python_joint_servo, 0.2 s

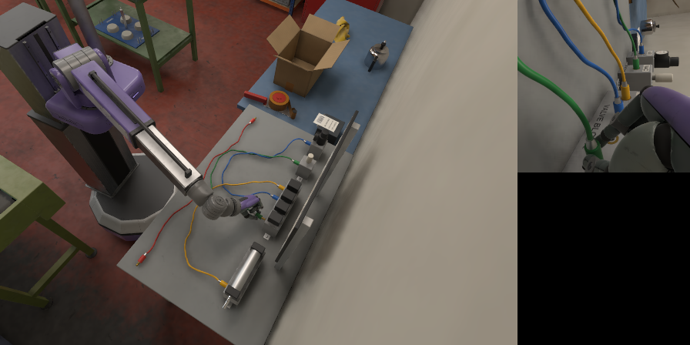R joints 19 80 232 54 -64 -139, 843 -123 60, 67 -3 -74, 5 100 0, 0, tips 20 37 122, 19 62 123, 7 33 70, -8 29 64, -17 31 56. Torso joints 701. Base. Camera 927 -569 1126, -13 50 -86, 91 40 10
arm.servo_j([0.331, 1.399, 0.232, 0.947, -1.110, -2.425])
arm.gripper.move(0.000)
arm.move_thumb(0.020, 0.037, 0.122)
arm.move_index(0.019, 0.062, 0.123)
arm.move_middle(0.007, 0.033, 0.070)
arm.move_ring(-0.008, 0.029, 0.064)
arm.move_little(-0.017, 0.031, 0.056)
torso.move(0.701)
base.move(0.000, 0.000, 0.000)

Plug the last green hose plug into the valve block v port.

arm.servo_j([0.329, 1.402, 0.238, 0.945, -1.109, -2.420])
arm.move_thumb(0.022, 0.060, 0.111)
arm.move_index(0.020, 0.039, 0.114)
arm.move_middle(0.007, 0.032, 0.070)
arm.move_ring(-0.008, 0.029, 0.063)
